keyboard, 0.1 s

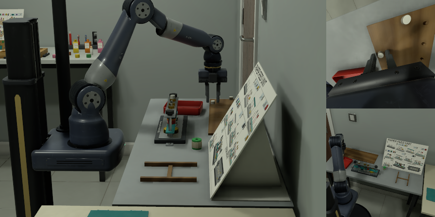R 187 544 2099, 1 100 0, 100 -1 -7, 29. Base. Camera 570, -1 27 96, 100 2 0

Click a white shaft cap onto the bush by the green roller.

-
